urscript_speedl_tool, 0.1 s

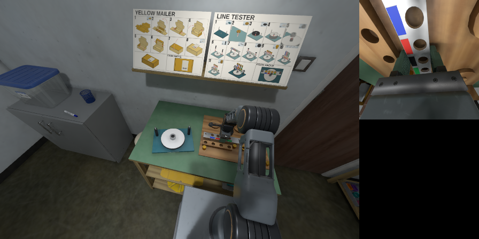R 299 743 496, 0 100 0, 23 0 97, 46. Base. Camera 774, 0 74 67, 100 0 0

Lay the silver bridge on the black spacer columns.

speedl(in_tool([0.009, -0.007, -0.074, 0.00, 0.00, 0.00]), a=5)
rq_move(163)
set_base([0.000, 0.000, 0.00])
